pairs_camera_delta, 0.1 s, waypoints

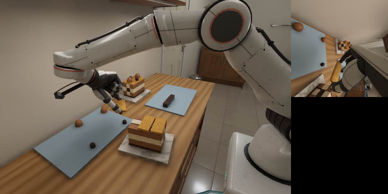R -128 30 672, 54 69 49, -17 -47 86, 61, tips 19 8 176, 22 118 178, 9 62 96, -14 59 85, -31 57 77. Base. Camera 509, -1 -88 -47

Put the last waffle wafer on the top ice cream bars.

position x=+9 y=+8 z=-10 rotation rx=-0.3 ry=+5.2 rz=+1.6 grip=-15 thumb thumb_x=+1 thumb_y=+6 thumb_z=+0 index index_x=+0 index_y=-6 index_z=+0 middle middle_x=+0 middle_y=+0 middle_z=+0 ring ring_x=+0 ring_y=+0 ring_z=+0 little little_x=+1 little_y=+0 little_z=+1 | base forward=+0 left=+0 turn_left=+0.0
